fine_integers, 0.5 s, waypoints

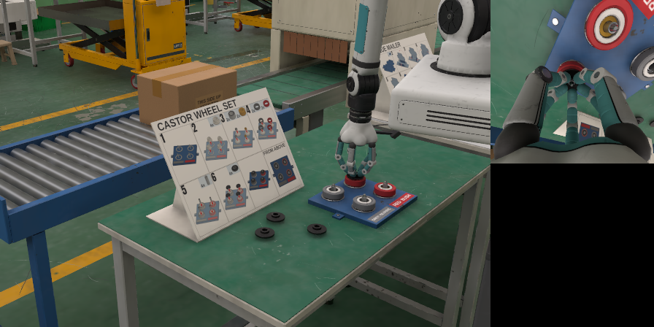R 337 -264 57, 0 0 -100, 62 79 0, 18, tips 0 -18 145, 16 -5 144, 10 14 144, -9 13 144, -16 -5 144. Base. Camera -46 1240 722, 40 -83 -39, -90 -44 1
33707,-26396,5744,-10244,-29690,-38,1799,0,-1805,14494,1610,-504,14429,992,1355,14422,-946,1308,14419,-1565,-486,14429,0,0,0

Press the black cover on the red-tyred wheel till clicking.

33610,-26400,4702,-10250,-29706,-28,3165,0,-2300,14720,2292,-801,14743,1413,1939,14742,-1501,1954,14746,-2393,-817,14754,-10,24,0
